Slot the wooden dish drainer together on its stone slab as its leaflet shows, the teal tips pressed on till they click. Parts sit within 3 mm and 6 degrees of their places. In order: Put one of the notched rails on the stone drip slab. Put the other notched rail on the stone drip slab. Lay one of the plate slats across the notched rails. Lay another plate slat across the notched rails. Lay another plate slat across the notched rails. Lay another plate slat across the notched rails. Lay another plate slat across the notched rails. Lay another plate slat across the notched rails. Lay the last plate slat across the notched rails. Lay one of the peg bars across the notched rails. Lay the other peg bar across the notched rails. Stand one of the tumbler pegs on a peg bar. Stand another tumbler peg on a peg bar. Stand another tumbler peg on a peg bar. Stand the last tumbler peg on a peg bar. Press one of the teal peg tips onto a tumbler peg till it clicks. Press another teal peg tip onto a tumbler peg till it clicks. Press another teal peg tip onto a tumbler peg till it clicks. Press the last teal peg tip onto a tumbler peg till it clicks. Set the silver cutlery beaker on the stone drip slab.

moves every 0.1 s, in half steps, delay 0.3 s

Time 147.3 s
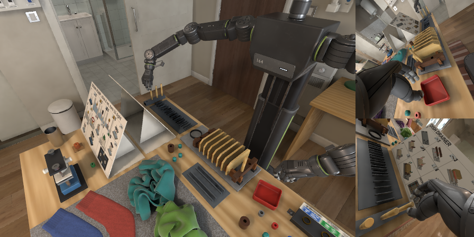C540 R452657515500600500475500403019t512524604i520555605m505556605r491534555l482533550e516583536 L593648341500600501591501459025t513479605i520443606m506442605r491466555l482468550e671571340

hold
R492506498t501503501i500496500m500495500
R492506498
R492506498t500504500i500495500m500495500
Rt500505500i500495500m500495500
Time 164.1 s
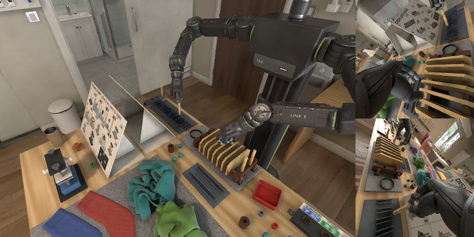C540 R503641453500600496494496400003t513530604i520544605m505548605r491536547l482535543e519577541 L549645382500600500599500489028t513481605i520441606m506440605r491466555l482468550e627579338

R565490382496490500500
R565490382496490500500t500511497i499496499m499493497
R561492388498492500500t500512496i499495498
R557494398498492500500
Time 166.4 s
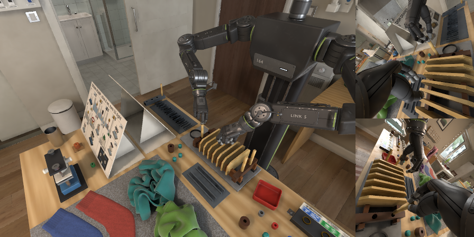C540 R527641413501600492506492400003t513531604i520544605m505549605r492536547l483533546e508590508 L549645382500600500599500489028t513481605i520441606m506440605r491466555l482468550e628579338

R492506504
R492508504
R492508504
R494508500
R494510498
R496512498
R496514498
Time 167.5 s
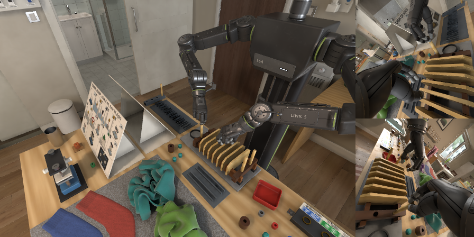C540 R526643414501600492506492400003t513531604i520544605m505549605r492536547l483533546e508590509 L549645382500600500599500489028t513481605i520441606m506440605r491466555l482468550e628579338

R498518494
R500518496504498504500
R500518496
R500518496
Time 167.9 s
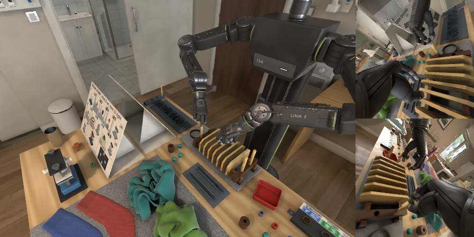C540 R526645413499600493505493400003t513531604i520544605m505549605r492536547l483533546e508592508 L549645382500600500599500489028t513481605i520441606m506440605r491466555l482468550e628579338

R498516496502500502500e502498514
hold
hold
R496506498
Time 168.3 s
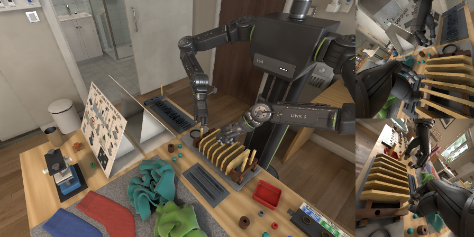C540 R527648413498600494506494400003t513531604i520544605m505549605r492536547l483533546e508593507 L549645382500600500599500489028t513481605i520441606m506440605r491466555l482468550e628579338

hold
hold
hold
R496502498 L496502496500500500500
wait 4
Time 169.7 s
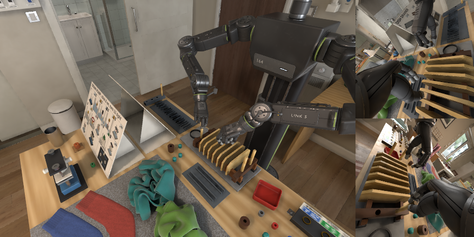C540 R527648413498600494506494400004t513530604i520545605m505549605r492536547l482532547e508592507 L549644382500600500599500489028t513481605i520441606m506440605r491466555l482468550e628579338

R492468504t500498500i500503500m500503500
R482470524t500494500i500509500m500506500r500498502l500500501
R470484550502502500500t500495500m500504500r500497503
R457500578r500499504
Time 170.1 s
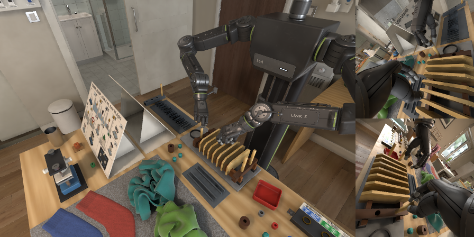C540 R527645413498600494506494400009t512528605i520548605m505552606r492536546l482533546e508591507 L549644382500600500599500489028t513481605i520441606m506440605r491466555l482468550e628579338

R445510598502504498500r500499506l500500501
R439514610502504498500l500500501
R435516616502504498500l500500501
R435516620504504498500r500500502l500500501
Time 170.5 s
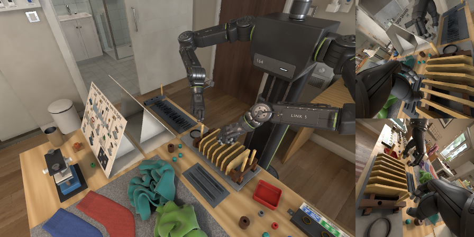C540 R521643424498600495505495400020t512523605i520555605m505556606r492534551l482533547e509586519 L549644382500600500599500489028t513481605i520441606m506440605r491466555l482468550e628579338

R435514620504504498500r500500502l501500501
R435514620504506498500l501500501
R433514620l501500501
R433516622502506498500l500500501
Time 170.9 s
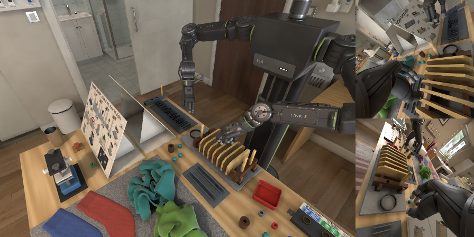C540 R511645444498600496502496400020t512523605i520556605m505556606r492534555l482533548e515580535 L549644382500600500599500489028t513481605i520441606m506440605r491466555l482468550e628579338

R433516622
R433516622502506500500
R435514622
R435514622504506500500
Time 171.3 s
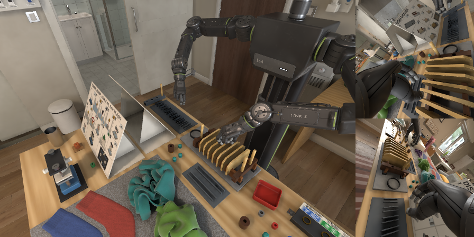C540 R501647465499600496499496400020t512523605i520556605m505556606r492534555l482533549e523574546 L549644382500600500599500489028t513481605i520441606m506440605r491466555l482468550e628579338

R435514622
R435514620504506498500
R435516620
R435516620502506498500
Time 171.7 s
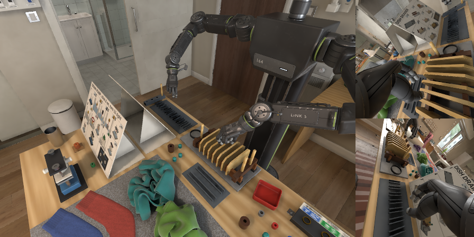C540 R491649485500600498496498400020t512523605i520556605m505556606r492534555l482533550e528570552 L549644382500600500599500489028t513481605i520441606m506440605r491466555l482468550e628579338

R435514620502504500500
R437514618502504500500
R439514614504504500500
R443516604504504500500
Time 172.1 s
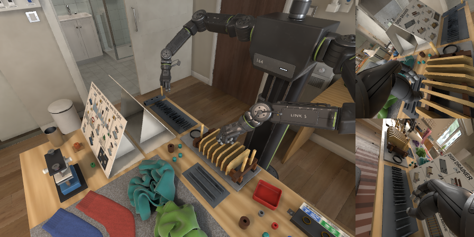C540 R480651506501600498493498400020t512523605i520556605m505556606r492534555l482533550e529569553 L549644382500600500599500489028t513481605i520441606m506440605r491466555l482468550e628579338

R449518590504504500500
R466530562
R478540534
R488536512
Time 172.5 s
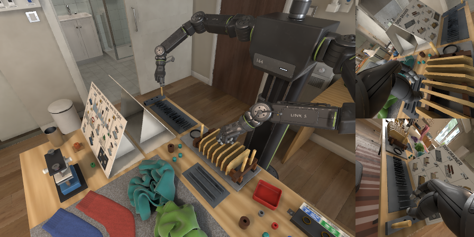C540 R471653524501600499491499400020t512523605i520556605m505556606r492534555l482533550e527572551 L549644382500600500599500489028t513481605i520441606m506440605r491466555l482468550e628579338

hold
R496510500
hold
hold
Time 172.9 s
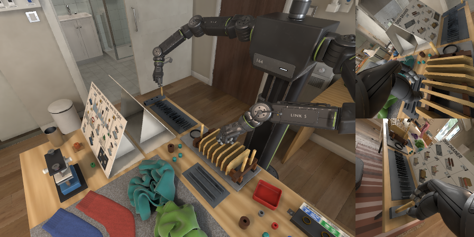C540 R469658528501600500491500400020t512523605i520556605m505556606r492534555l482533550e524575548 L549644382500600500599500489028t513481605i520441606m506440605r491466555l482468550e628579338

hold
R498504498t500505500i500495500m500494500
R498506496
Rt500505500i500495500m500494499
Rt500505500i500495500m500494499
Rt500505500i500495500m500494500
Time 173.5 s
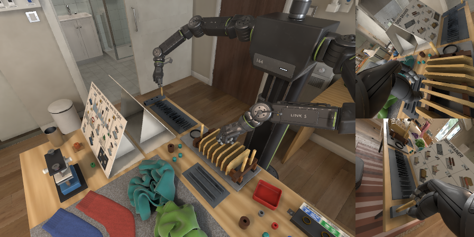C540 R469658528501600500491500400016t512525605i520554605m505553606r492534555l482533550e524575548 L549644382500600500599500489028t513481605i520441606m506440605r491466555l482468550e628579338

Rt500505500i500495500m500495500
Rt500500499i500494500m500501500
R496500500t501507498i499497499m500497498
R496482500t501513495i498496497m499494496r500500498l500500499
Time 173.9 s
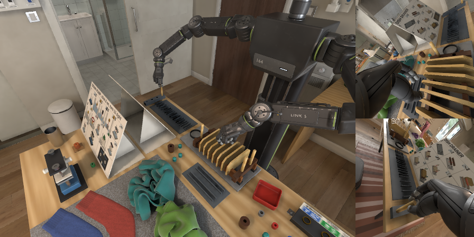C540 R469658528501600500491500400006t513529605i520548606m505547606r492534555l482533550e524575548 L549644382500600500599500489028t513481605i520441606m506440605r491466555l482468550e628579338

R498462496l501500498
R506448482i499496498r500500497
R518444466498498500500l501500498
R536456438498494500500t501510497i499494498r500500498l500500498
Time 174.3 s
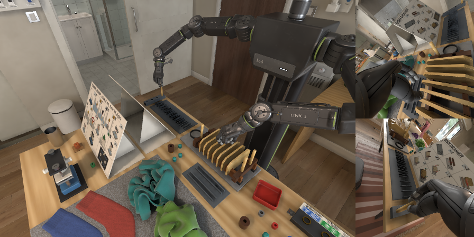C540 R469657528501600500490500400004t513530605i520547605m505547605r492534555l482533549e525574549 L549644382500600500599500489028t513481605i520441606m506440605r491466555l482468550e628579338

R551472414498492500500r500500498
R561484396498490498500t501511496i498493497r500500498l500500498
R567488386496490498500t501513495i498492497m500493497r500500498
R569490383496490498500t501514495r500500498l500501498
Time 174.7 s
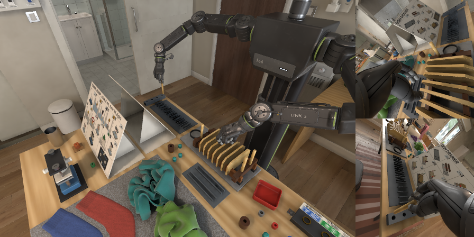C540 R473648522500600500492500400003t513531604i521548605m504546605r492534552l482533547e530568554 L549644382500600500599500489028t513481605i520441606m506440605r491466555l482468550e628579338

R571490383496490498500i498492497r500500498
R571490383496490500500r500501498l500501498
R571490381496490500500
R573490381496490498500
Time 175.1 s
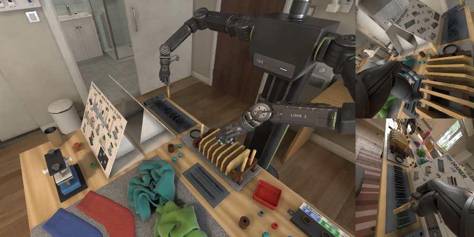C540 R485646504501600499497499400003t513531604i521547605m504546605r492533550l482534544e532566555 L549644382500600500599500489028t513481605i520441606m506440605r491466555l482468550e628579338

R573490381496490498500
R573490381496490498500t500514495r500501499l500501500
R571490381496490500500t499509497i498494498m500495498
R571490381496490500500
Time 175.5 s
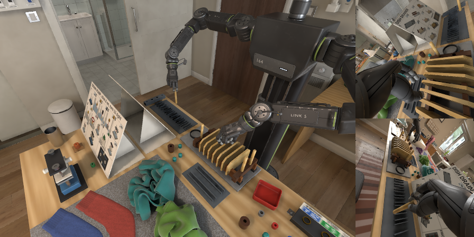C540 R497644485501600497503497400003t513531604i520547605m505546605r492534548l482534543e530567554 L549644382500600500599500489028t513481605i520441606m506440605r491466555l482468550e628579338

R571490381496490500500t500509497r499501499
R569490381496490500500
R569490383496490500500
R567490382496490500500e468530456
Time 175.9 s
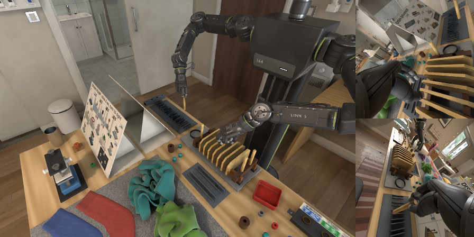C540 R509642465501600496508496400003t512531604i520548605m504547605r492535547l482535543e524573548 L549644382500600500599500489028t513481605i520441606m506440605r491466555l482468550e628579338

R567490384496490500500e466532444
R567490384496490500500t500511496i499493497m500494497e464532434
R567492386496492500500t500512496i498492497m500493497
R561492394496492500500t501514495i498491497m500492496
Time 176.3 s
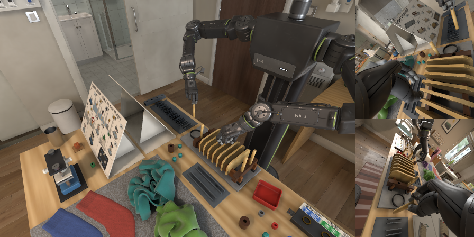C540 R522640446502600494514494401003t512531604i520548605m504547605r491536547l482535543e517582536 L549644382500600500599500489028t513481605i520441606m506440605r491466555l482468550e628579338

R553498406496492500500i498492497
R536512434
R520528460
R506528482
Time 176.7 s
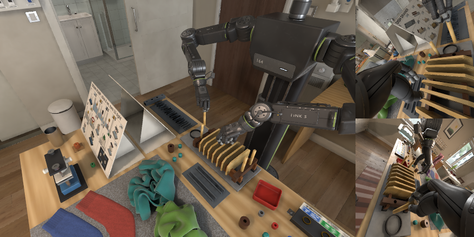C540 R533638427503600493520492402003t512531604i520547605m505546605r491536547l482535543e511590520 L549644382500600500599500489028t513481605i520441606m506440605r491466555l482468550e628579338

Rt500509497i499494498m500495497
R496510498
hold
hold
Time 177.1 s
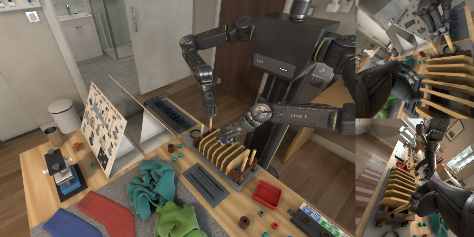C540 R538641421503600491521491403003t512531604i520547605m505546605r491536547l482535543e511593515 L549644382500600500599500489028t513481605i520441606m506440605r491466555l482468550e628579338

hold
Rl501499502
hold
Rt501510497
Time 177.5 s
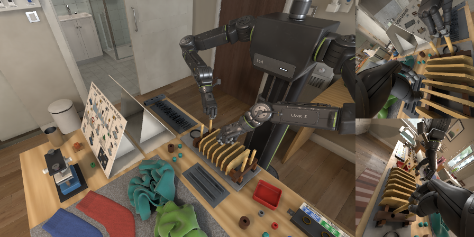C540 R538641421503600491521491403003t512531604i521547605m505547605r491536547l482535544e511594516 L549644382500600500599500489028t513481605i520441606m506440605r491466555l482468550e628579338

Rl501499502
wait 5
R494504500
R492506504
R490506508
R490508508
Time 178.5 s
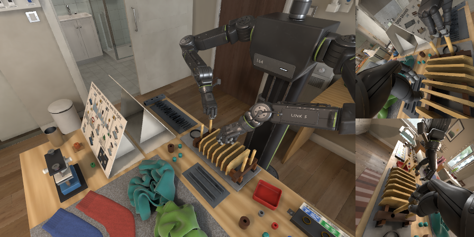C540 R538641421503600491521491403003t512531604i521547605m505547605r491536547l482534546e511594516 L549644382500600500599500489028t513481605i520441606m506440605r491466555l482468550e628579338

hold
R494508502
R494510500
R496514498
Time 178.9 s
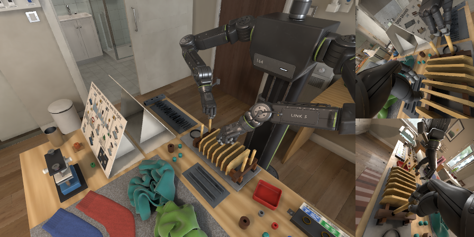C540 R537642422502600491521491403003t512531604i521547605m505547605r491536547l482534546e511593517 L549644382500600500599500489028t513481605i520441606m506440605r491466555l482468550e628579338

R496516498
R496516496502500500500
R496516496504500500500
R498518494504500502500
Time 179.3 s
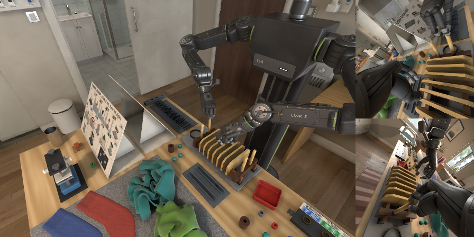C540 R536643422503600491521491403003t512531604i521547605m505547605r491536547l482534546e511593517 L549644382500600500599500489028t513481605i520441606m506440605r491466555l482468550e628579338

R500518494504500502500
R500518494504500502500
R498518494506500502500
R498518494506498504500
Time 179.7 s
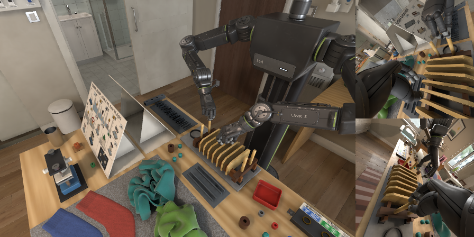C540 R537645422502600493521493403003t512531604i521547605m505547605r491536547l482534546e511595516 L549644382500600500599500489028t513481605i520441606m506440605r491466555l482468550e628579338

R498518494
R498516494504500502500
hold
hold
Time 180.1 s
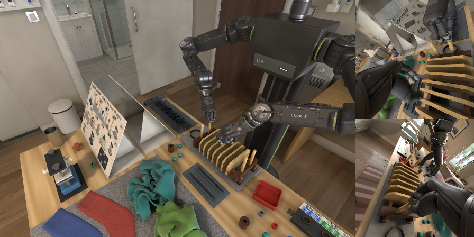C540 R537647422500600495522496402003t512531604i521547605m505547605r491536547l482534546e511596514 L549644382500600500599500489028t513481605i520441606m506440605r491466555l482468550e628579338

hold
Rt501507498i499496499m500497498l500499501
R496504498t500502500i500499500m500499500l500500501 L496502498
R496502498t500499500i500501500m500501500l500501500
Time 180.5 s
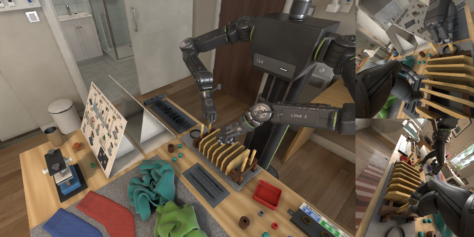C540 R537648421500600497521497402004t512531604i521547606m505547605r491536547l482533546e511596513 L549644382500600500599500489028t513481605i520441606m506440605r491466555l482468550e628579338

R496498498t500498500i500501500m500501500l500501500 L498500494
R496482498t500498500i500502500m500502500 L502492482
R492466504500498500500t500497500i500503500m500503500 L508488462500502500500
R478464524502496500500t500494500i500507500m500507500r500500501 L519498430500504500500
R462472550502492500500t501495500i499506500r501497503l500500501 L529514398500506498500
R441482578502490500500r500498505 L535528376500508498500
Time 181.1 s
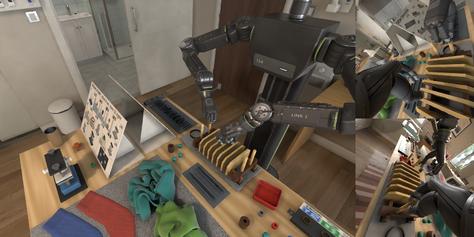C540 R537646421500600497521497402008t512528605i521549606m505549605r491536547l482534546e511595514 L549643381500600500599500489028t513481605i520441606m506440605r491466555l482468550e629578337

R427490597502488500500r500499503l500500501 L537534364500508498500
R419492609504486500500m501501500r500500502l500500501 L537536358500508498500
R415492615504484500500r500501503l500500501 L539536356500506498500
R413492617504484498500 L539536354500506498500
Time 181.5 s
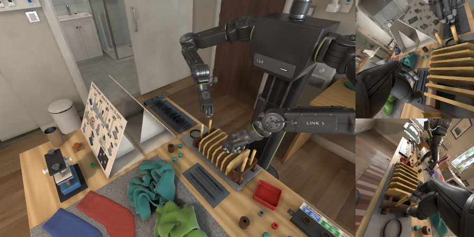C540 R531641430499600497525497403019t512523605i520555606m505555605r492534550l481534547e512588525 L554645365500600500599500486028t513481605i520441606m506440605r491466555l482468550e639575335

R413494617504484498500r500501503l501500501 L541538354500508500500
R415494615502486500500r500500502 L541538356500508500500e556512504
R417494611502486500500 L541538356498508500500e546512504
R427494597502488500500l500500501 L539540356498508500500
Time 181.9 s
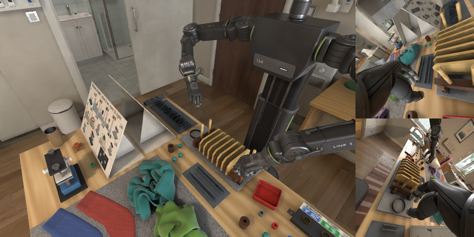C540 R518639450500600499534499406020t512523605i520555606m506556605r491535553l481534548e518579539 L561650343500600500598500482028t513481605i520441606m506440605r491466555l482468550e645575335

R439496578504490500500r500499501 L537548360498510500500
R460500548l500499501 L529572380
R476502524502496500500 L521596408
L508604440
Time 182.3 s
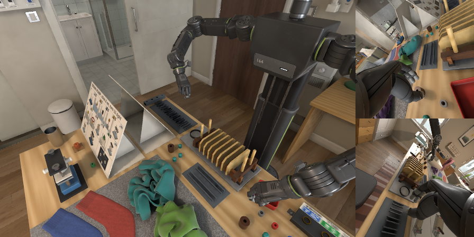C540 R506638468500600499541499409020t512523605i520555606m506556605r492534555l482534549e523573546 L569656320500600501597500477028t513481605i520441606m506440605r491466555l482468550e645582336

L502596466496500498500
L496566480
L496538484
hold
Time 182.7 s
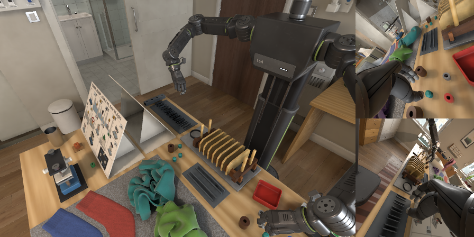C540 R502637472500600500543500410020t512523605i520555606m506556605r492534556l482533550e523573547 L573669307499600501597501475028t513481605i520441606m506440605r491466555l482468550e636594340

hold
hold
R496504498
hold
